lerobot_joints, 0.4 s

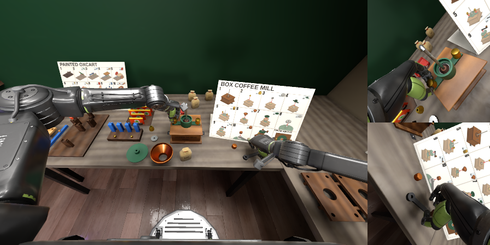R joints 89 81 -118 127 -152 50 -132, 409 -350 29, 10 -30 -95, 94 33 0, 16, tips 18 25 107, 17 68 108, 6 44 74, -10 40 66, -21 39 60. L joints 95 30 -104 98 61 -56 59, 545 50 115, 0 1 -100, -93 37 1, 16, tips 14 -31 124, 24 -63 125, 6 -62 125, -9 -40 64, -21 -39 57. Torso joints 370. Base. Head 0 47. Camera 102 -1 559, 69 0 -73, 0 -100 0
{"right_j1.pos": 89.0, "right_j2.pos": 81.4, "right_j3.pos": -117.8, "right_j4.pos": 127.4, "right_j5.pos": -152.2, "right_j6.pos": 49.7, "right_j7.pos": -132.1, "right_grip.pos": 16, "right_thumb_x.pos": 17.5, "right_thumb_y.pos": 25.2, "right_thumb_z.pos": 106.6, "right_index_x.pos": 17.1, "right_index_y.pos": 68.2, "right_index_z.pos": 107.9, "right_middle_x.pos": 6.5, "right_middle_y.pos": 43.6, "right_middle_z.pos": 74.3, "right_ring_x.pos": -10.1, "right_ring_y.pos": 40.2, "right_ring_z.pos": 66.3, "right_little_x.pos": -21.4, "right_little_y.pos": 39.0, "right_little_z.pos": 59.7, "left_j1.pos": 95.4, "left_j2.pos": 29.8, "left_j3.pos": -103.7, "left_j4.pos": 98.2, "left_j5.pos": 61.4, "left_j6.pos": -55.6, "left_j7.pos": 59.0, "left_grip.pos": 17, "left_thumb_x.pos": 13.9, "left_thumb_y.pos": -31.2, "left_thumb_z.pos": 123.9, "left_index_x.pos": 23.7, "left_index_y.pos": -63.4, "left_index_z.pos": 125.4, "left_middle_x.pos": 6.4, "left_middle_y.pos": -61.8, "left_middle_z.pos": 125.0, "left_ring_x.pos": -9.5, "left_ring_y.pos": -40.4, "left_ring_z.pos": 63.7, "left_little_x.pos": -21.0, "left_little_y.pos": -38.8, "left_little_z.pos": 57.3, "t1.pos": 369.8, "forward.pos": 0.0, "left.pos": 0.0, "turn_left.pos": 0.0, "pan.pos": 0.2, "tilt.pos": 46.6}

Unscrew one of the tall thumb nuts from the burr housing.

{"right_j1.pos": 89.2, "right_j2.pos": 81.4, "right_j3.pos": -117.7, "right_j4.pos": 127.4, "right_j5.pos": -151.8, "right_j6.pos": 49.8, "right_j7.pos": -132.4, "right_grip.pos": 17, "right_thumb_x.pos": 17.4, "right_thumb_y.pos": 25.8, "right_thumb_z.pos": 107.0, "right_index_x.pos": 17.1, "right_index_y.pos": 68.3, "right_index_z.pos": 108.0, "right_middle_x.pos": 6.5, "right_middle_y.pos": 43.7, "right_middle_z.pos": 74.4, "right_ring_x.pos": -10.1, "right_ring_y.pos": 40.2, "right_ring_z.pos": 66.3, "right_little_x.pos": -21.1, "right_little_y.pos": 39.1, "right_little_z.pos": 59.7, "left_j1.pos": 94.3, "left_j2.pos": 14.6, "left_j3.pos": -102.0, "left_j4.pos": 90.1, "left_j5.pos": 58.7, "left_j6.pos": -90.6, "left_j7.pos": 108.4, "left_grip.pos": 1, "left_thumb_x.pos": 16.9, "left_thumb_y.pos": -47.2, "left_thumb_z.pos": 118.9, "left_index_x.pos": 22.7, "left_index_y.pos": -54.4, "left_index_z.pos": 122.4, "left_middle_x.pos": 5.4, "left_middle_y.pos": -52.8, "left_middle_z.pos": 122.0, "left_ring_x.pos": -10.5, "left_ring_y.pos": -40.4, "left_ring_z.pos": 59.4, "left_little_x.pos": -20.0, "left_little_y.pos": -39.8, "left_little_z.pos": 54.3, "t1.pos": 368.5, "forward.pos": -0.1, "left.pos": 0.1, "turn_left.pos": 0.0, "pan.pos": 0.2, "tilt.pos": 46.6}
